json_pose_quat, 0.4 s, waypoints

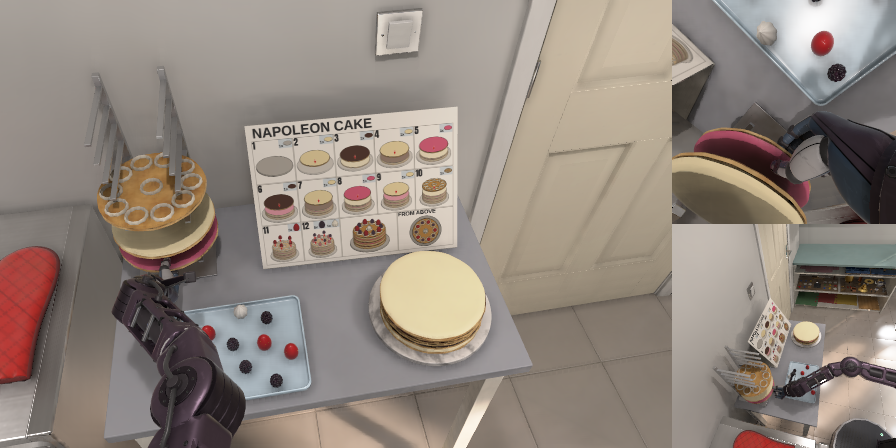R 730 15 893, 96 22 -14, -14 -3 -99, 5, tips 13 31 104, 20 50 105, 5 49 105, -8 34 53, -17 33 48. Base. Camera 140 -344 1721, 65 4 -76, 5 -100 -1
{"arm": {"position": [0.730, 0.015, 0.893], "rotation": [0.513, -0.591, 0.470, -0.409], "gripper": 0.005, "thumb": [0.013, 0.031, 0.104], "index": [0.020, 0.050, 0.105], "middle": [0.005, 0.049, 0.105], "ring": [-0.008, 0.034, 0.053], "little": [-0.017, 0.033, 0.048]}, "base": [0.000, 0.000, 0.000]}

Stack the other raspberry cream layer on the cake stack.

{"arm": {"position": [0.695, 0.007, 0.897], "rotation": [0.533, -0.573, 0.456, -0.424], "gripper": 0.000, "thumb": [0.013, 0.040, 0.101], "index": [0.019, 0.046, 0.104], "middle": [0.005, 0.044, 0.103], "ring": [-0.008, 0.034, 0.050], "little": [-0.017, 0.033, 0.046]}}
